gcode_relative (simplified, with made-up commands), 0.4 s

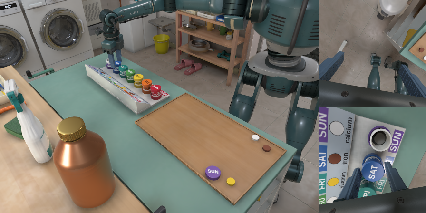R 236 -700 58, -1 -1 -100, -100 -7 1, 47. L 446 242 235, 0 0 -100, 0 -100 0, 110. Base. Camera 1046 -31 596, -69 -38 -62, -45 89 -5

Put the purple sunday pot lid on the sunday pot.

T1 G91 G1 X0.6 Y1.3 Z8.9
